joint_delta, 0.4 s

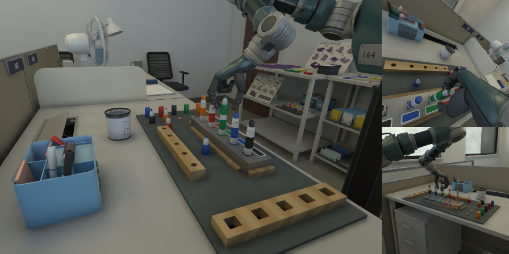R joints 113 36 -125 121 -118 84 -52, 500 -134 133, 1 -1 -100, 77 -63 2, 33, tips 15 23 125, 24 70 125, 6 71 125, -10 40 66, -21 39 59. Torso joints 623. Base. Camera 840 393 304, -38 -85 -36, -92 40 3

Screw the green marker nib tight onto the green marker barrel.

R492680506538392215001501t500500500i500500500m500500500r500500499l500500500 B500500500
